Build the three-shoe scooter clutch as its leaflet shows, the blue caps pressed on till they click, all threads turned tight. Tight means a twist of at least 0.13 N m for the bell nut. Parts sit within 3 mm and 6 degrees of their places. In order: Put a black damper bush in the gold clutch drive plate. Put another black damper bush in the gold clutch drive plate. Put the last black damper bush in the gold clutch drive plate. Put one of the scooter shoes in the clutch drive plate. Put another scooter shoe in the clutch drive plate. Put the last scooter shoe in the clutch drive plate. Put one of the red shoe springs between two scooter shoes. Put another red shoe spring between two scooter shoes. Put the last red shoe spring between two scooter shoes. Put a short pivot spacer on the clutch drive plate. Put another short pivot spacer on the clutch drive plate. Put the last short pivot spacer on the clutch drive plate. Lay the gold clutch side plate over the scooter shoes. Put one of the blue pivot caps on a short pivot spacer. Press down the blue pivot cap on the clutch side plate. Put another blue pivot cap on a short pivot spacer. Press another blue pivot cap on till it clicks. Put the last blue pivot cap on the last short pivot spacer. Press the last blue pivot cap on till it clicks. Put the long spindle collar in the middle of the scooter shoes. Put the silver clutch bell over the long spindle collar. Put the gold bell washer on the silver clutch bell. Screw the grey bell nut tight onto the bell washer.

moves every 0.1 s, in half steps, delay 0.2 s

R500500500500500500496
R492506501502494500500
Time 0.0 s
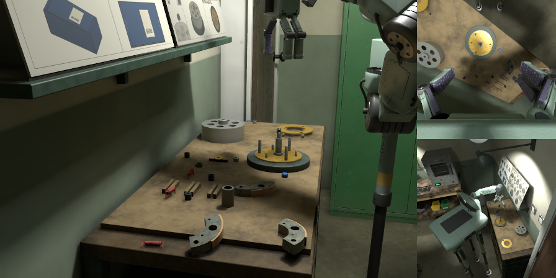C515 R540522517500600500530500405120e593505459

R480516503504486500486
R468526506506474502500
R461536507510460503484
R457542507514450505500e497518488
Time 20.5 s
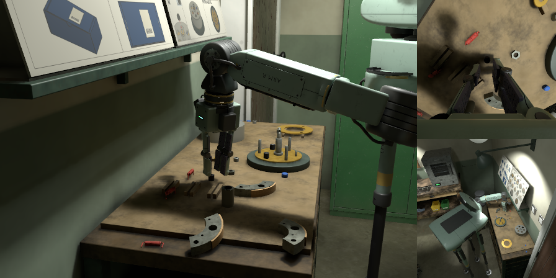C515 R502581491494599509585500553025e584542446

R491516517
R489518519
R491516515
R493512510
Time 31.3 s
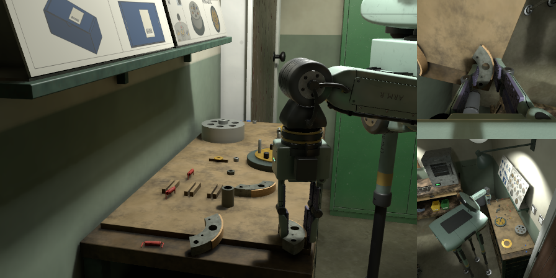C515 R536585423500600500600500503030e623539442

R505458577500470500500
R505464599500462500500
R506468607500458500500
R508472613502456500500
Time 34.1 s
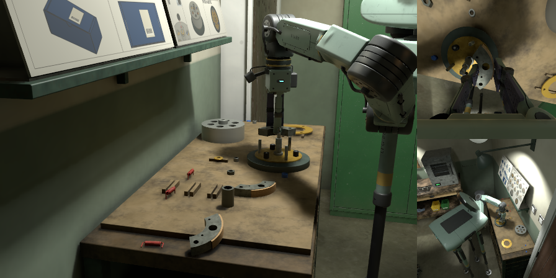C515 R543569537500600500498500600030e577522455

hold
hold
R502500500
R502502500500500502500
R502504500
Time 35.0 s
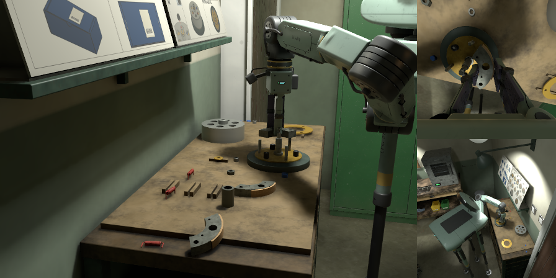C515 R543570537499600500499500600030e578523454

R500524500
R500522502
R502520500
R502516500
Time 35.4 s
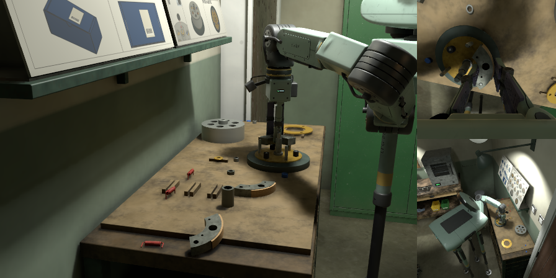C515 R543576537499600500499500600030e577525454

R500510500
R500504500
hold
hold
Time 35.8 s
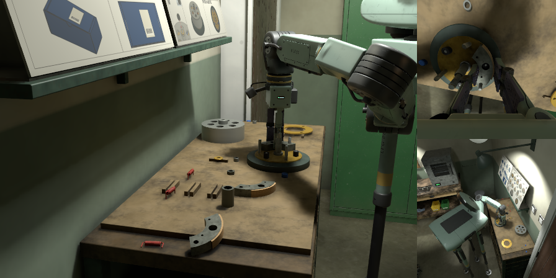C515 R543579537499600500499500600030e577526454

R500500500500500502510
R500500500500500502505
hold
hold
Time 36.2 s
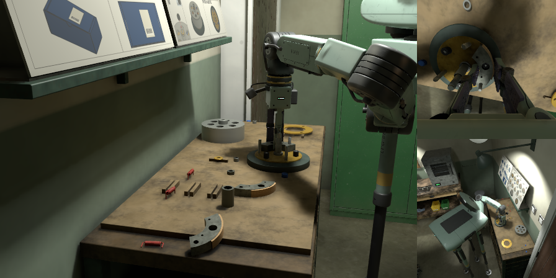C515 R543579537498600500499500600035e577526453

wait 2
R500478500
R500454500
R500430500
R498420498500502498503
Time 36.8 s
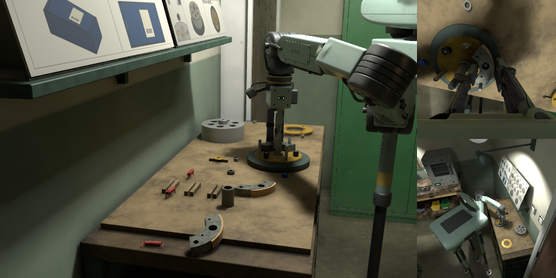C515 R543576537498600500499500600035e578524454

R493424485
R486440467502506498508e513506491
R476470436504508498500e520538473
R466496413504512498510e533554462
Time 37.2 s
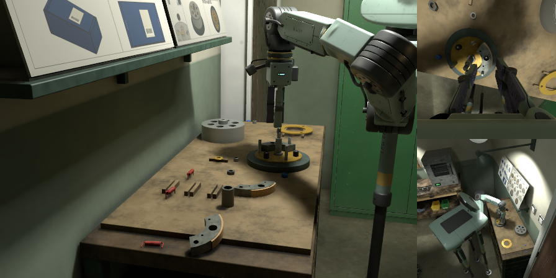C515 R542561535499600501500499600039e580521454

R461512399504514498500e559532466
R459516395504514498511e574506475
R458518391504514498500e564506480
R458518391504516498511e551504488
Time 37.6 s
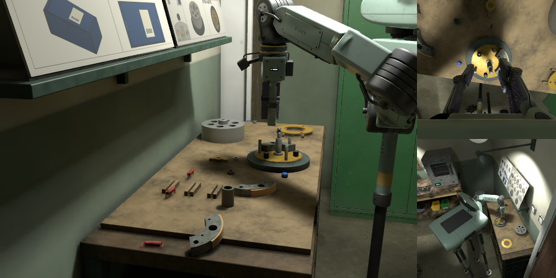C515 R535560517500600505509495600052e591528448

R456520391504516498500e537508491
R459518395504514498511e528498496
R457518393504514498500e516504495
R457518393504516498511e500510496
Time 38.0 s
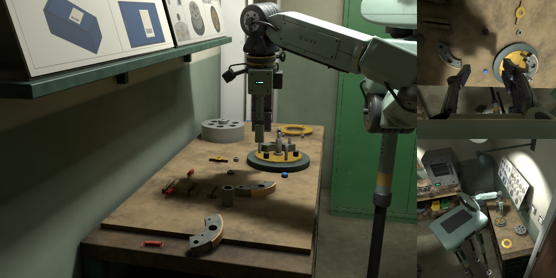C515 R526563495503600509519491598066e599529445

R457520393504516500500e496502500
R458520391504516500511e490502501
R458518391502514498500e480506503
R456518391502514498512e469496508
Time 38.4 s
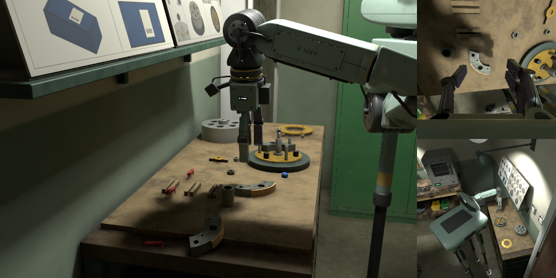C515 R517567473506599512530486595081e598530445

R456520391504514498500e459494511
R458518391504516498511
R456518391502516500500
R454520390502516500509
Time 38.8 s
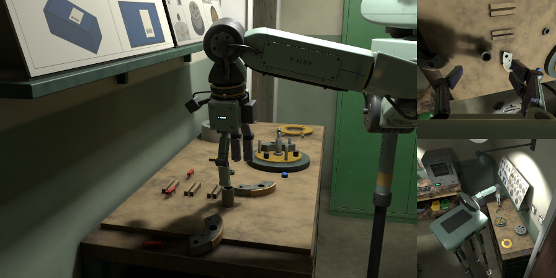C515 R509570451509598516539482590096e590531447

R459522399502514498500
R464524413502512498505
R474522438500508500500
R485520463498506500500
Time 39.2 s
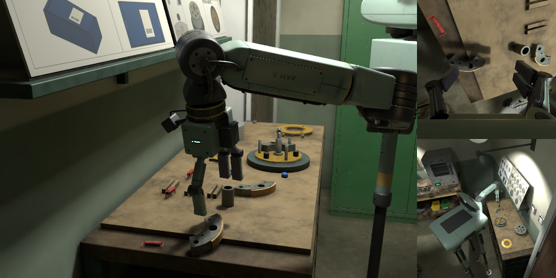C515 R500574429512597519548478585108e572535453

R493514483
R496508494
R498504498
R498502500
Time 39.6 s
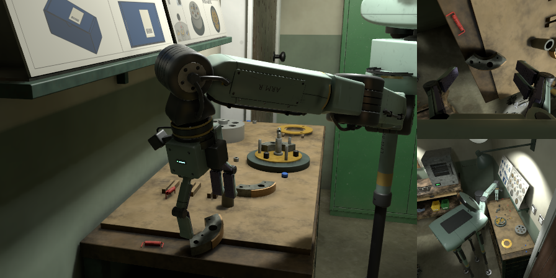C515 R498578422513597519551477583109e566537456

hold
hold
hold
R500506502498500498500
R502514504
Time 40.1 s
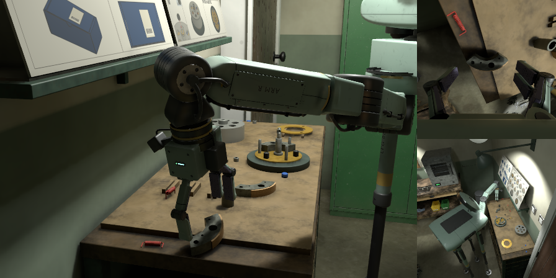C515 R498578422513598518551478583109e566537456

R504524506498500496500
R506530506
R504532506
R504528506
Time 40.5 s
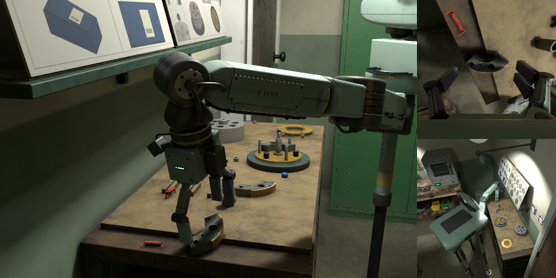C515 R498582423515597517551478583109e568539454

R504522504
R502514502
hold
R500502500
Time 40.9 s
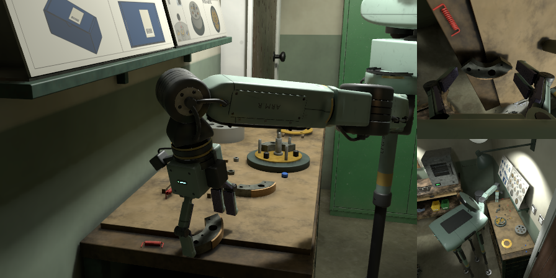C515 R499587424515597517550478584109e570541452

R500500500500502500478
hold
hold
hold
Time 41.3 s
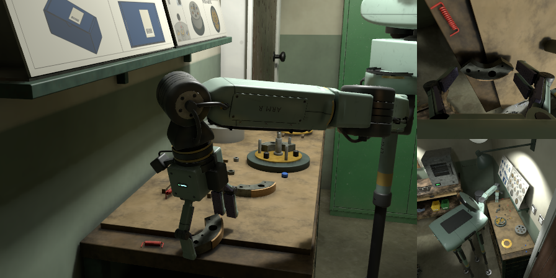C515 R499588424515597517551478583108e570541452

hold
hold
hold
hold
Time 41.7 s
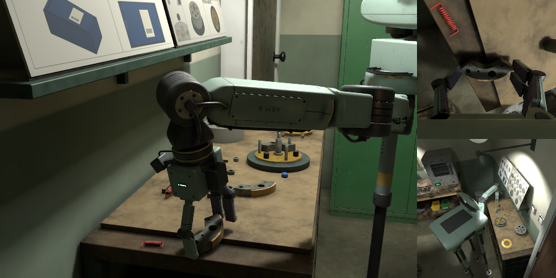C515 R499587424515597517551478583096e570541452

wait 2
R500480500
R502460502
R505442512500506502500e504460506
R508438525500516504500e520450503
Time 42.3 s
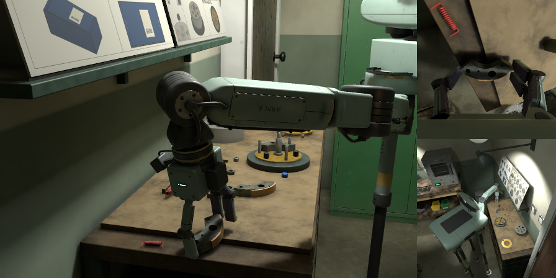C515 R499585424515597517551478583096e570539453

R517450547499530508500e547460487
R525470570501544510500e568474477
R532484584503552512500
R534486591503556512500
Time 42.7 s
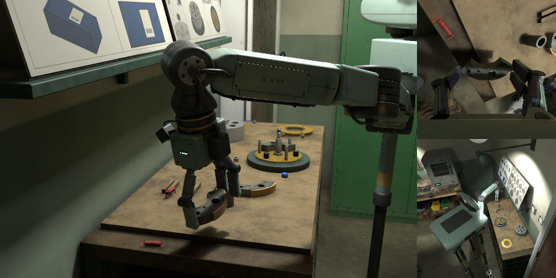C515 R501575431514598514564481574096e579531450

R535490595503558514500
R533492595503558512500
R533492595503558512500
R532492592501558510500
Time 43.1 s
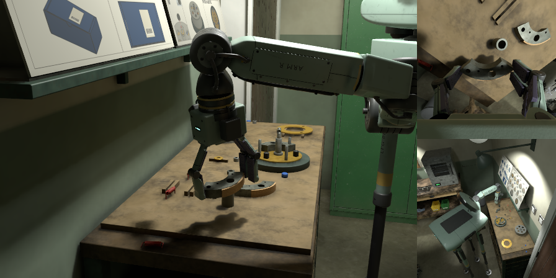C515 R508573450509599509589488543096e593530446

R533490595499560510500
R534490593497558510500
R534490593497560510500
R533492595497560510500
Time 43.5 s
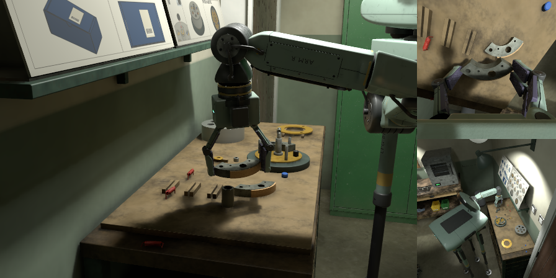C515 R515572469505600506600495503096e599530445

R531492594497560508500
R531492594495560508500
R532490592496558506500
R533490595494560506500
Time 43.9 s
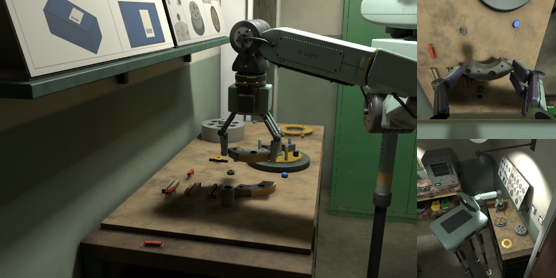C515 R522570488499600501592501461096e599531445

R534490593494558506500
R532492592494558506500
R528496582494552504500
R525500572494546504500
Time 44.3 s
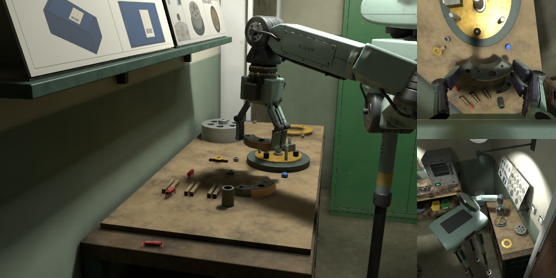C515 R529569507494600497568502427096e592530446

R517506547496530502500
R508510529500516502500
R503508510500506500500
R500504502500502500500
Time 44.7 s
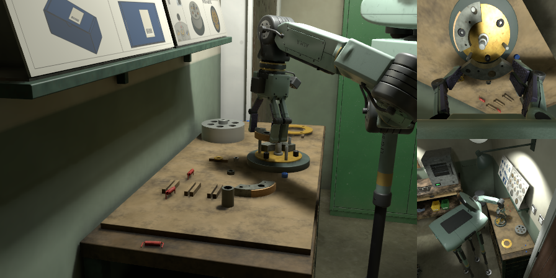C515 R534570520491599495545499411096e585530449

R500500500
hold
hold
hold
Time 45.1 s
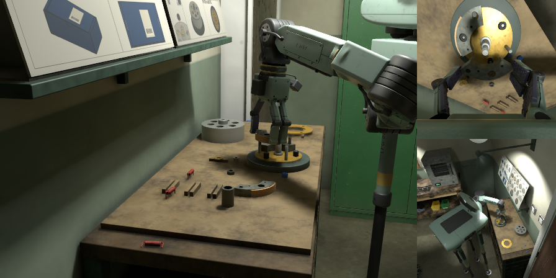C515 R534571521491599495543500410096e585530448

hold
R500500500
hold
R500504500
R500508500
R500516500
R500522500500502500500
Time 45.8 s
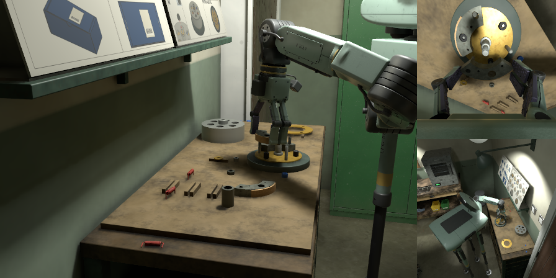C515 R534572521491599495543500410096e585531448

R502524500
R502526500
R500522500
R500520500
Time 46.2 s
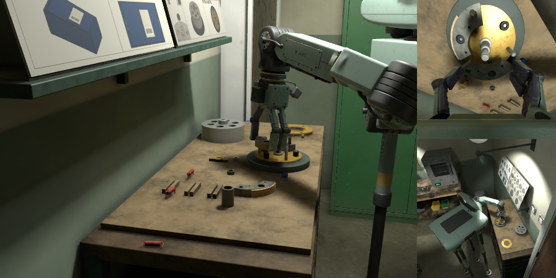C515 R534577521491599495543500410096e585533448

R500516500e502500500
R500510500
hold
R500500500
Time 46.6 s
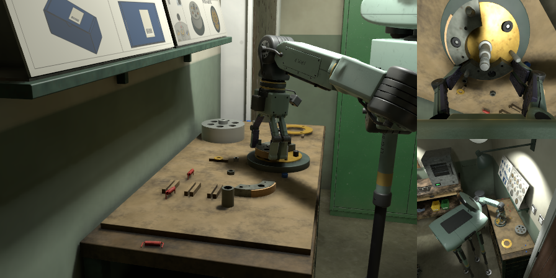C515 R534581521491599495543500410096e585534447

hold
hold
R500500500500500500510
R500500500500500500506
hold
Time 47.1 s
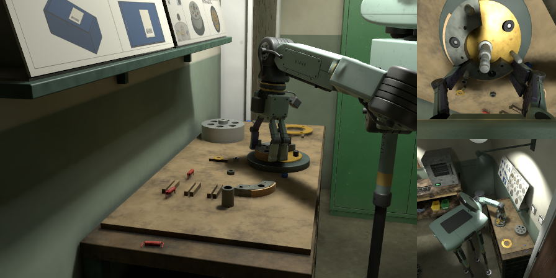C515 R534582521491599495543500410096e585535447

hold
hold
hold
R502480500
R500458500
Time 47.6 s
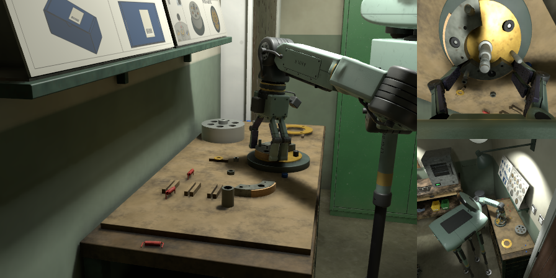C515 R534582521491599495543500410102e585535447

R500438498
R499432492500500498492
R494446472
R489468451500500496480e535492490
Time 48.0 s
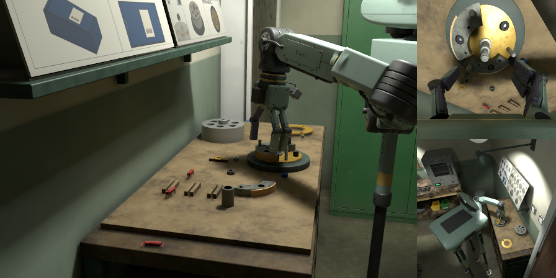C515 R534572521491599495543500410102e586530448

R485494425502502496500e561492486
R484512409502502494478e571496485
R483520399502502494500e559518482
R481522396502502494479e549520485
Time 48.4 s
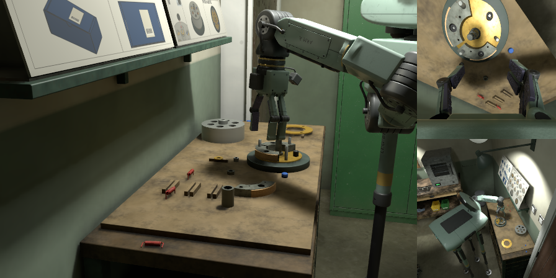C515 R532567509493600497542500409080e596529446

R479522396502502496500e545514489
R481524396502502496482e544494497
R484524411500502496500e532496498
R485524423500502496496e516506497
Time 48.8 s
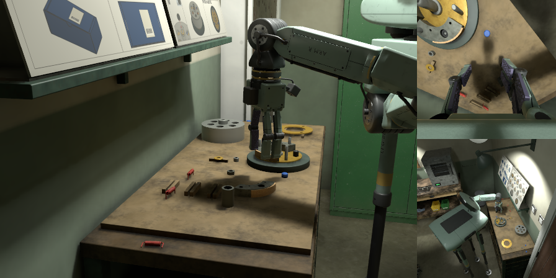C515 R528571488498600499541500409053e606532444

R490524449
R494520472
R497512490
R498506498
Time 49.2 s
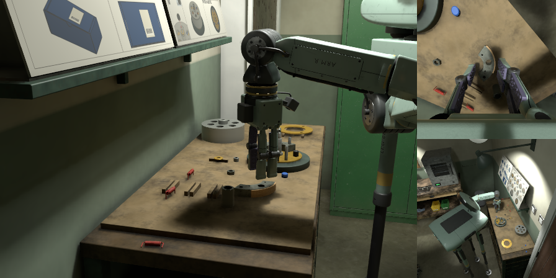C515 R525577473500600501539500408045e608534443

hold
hold
hold
hold
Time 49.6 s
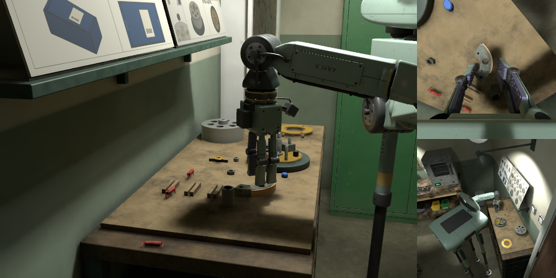C515 R525578473500600500539500408045e608534443

hold
R500508500
R500518502
R500526502
R500528500
R500524500
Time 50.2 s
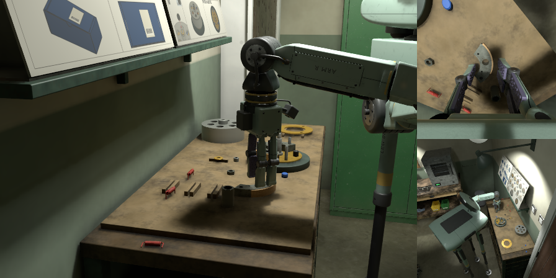C515 R525580473500600500539500408045e608535442

R500516500
R500508500
R500502500
hold
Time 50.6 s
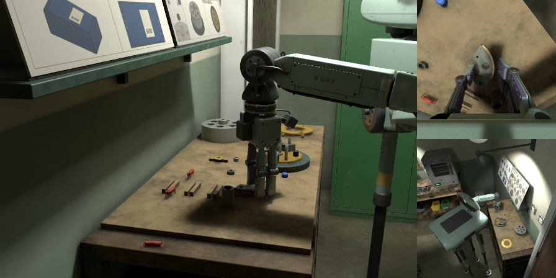C515 R525584473500600500540500408045e608537442

R500500500500500500476
hold
hold
hold
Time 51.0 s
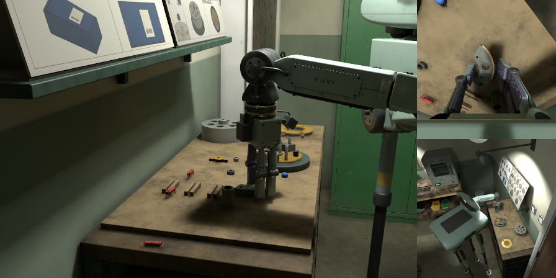C515 R525585473500600500540500408041e608537442

hold
hold
hold
hold
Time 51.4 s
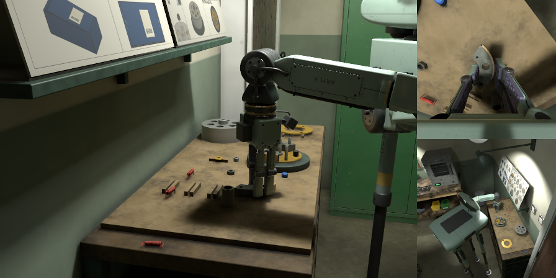C515 R525585473500600500539500408030e608537442

R502482502
R504462506500498500500
R512448523500492500500
R525446542500484500500
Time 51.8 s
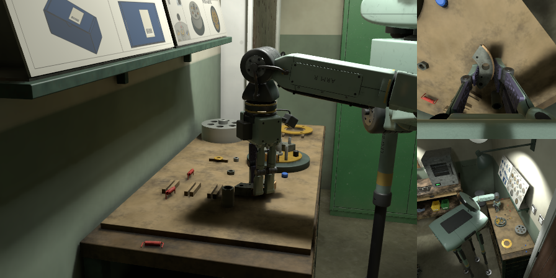C515 R525581474500600500540500408030e608536442

R538454563500474500500
R547464577500468500500
R552470590500466498500
R554470592502464498500e517446521
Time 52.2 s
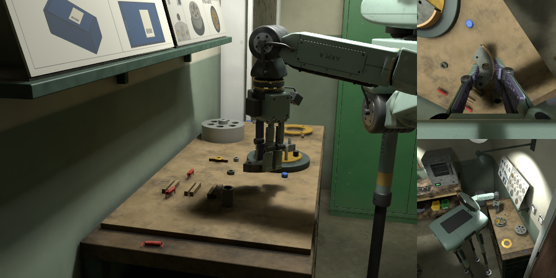C515 R532572485499600500554500416030e611528444

R554472592502462500500e507462517
R554474590502464500500e495478510
R554474592502464500500e481488507
R550478586502466498500e473488506
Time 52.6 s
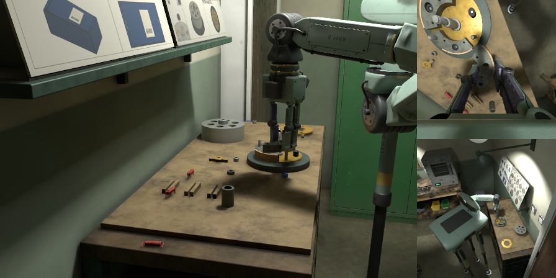C515 R543566504499600499574500433030e612520448

R541492569502472498500e470498502
R530508552502480498500e468508498
R516518529502488500500e480514495
R507520513e492510495
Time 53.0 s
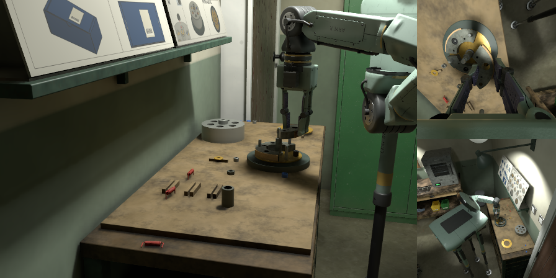C515 R552565519500600499586500449030e607519449

R502514502
R500508500
hold
hold
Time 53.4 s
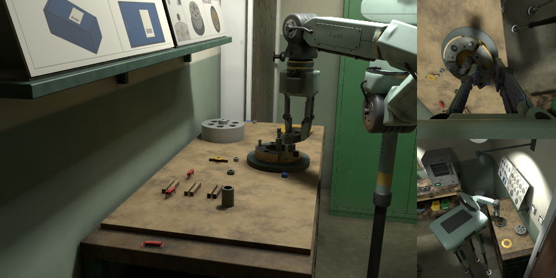C515 R553568520500600500587500451030e606520448

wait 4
R498500500500500498500
R498504498
R498508498
R500516500
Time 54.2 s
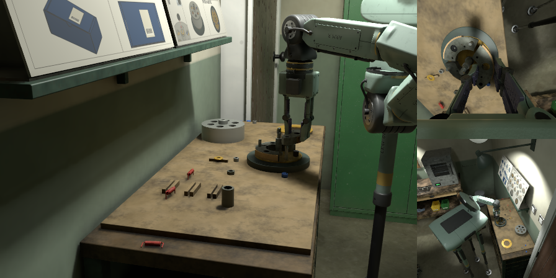C515 R553569520501600500587499451030e605520448

R502522500
R500526500
R500526500502500500500
R500524500
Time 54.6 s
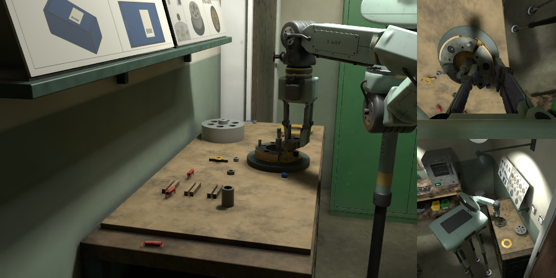C515 R553573520501600500587499451030e605522447

R500520500
R500514500
R500510500
R500504500
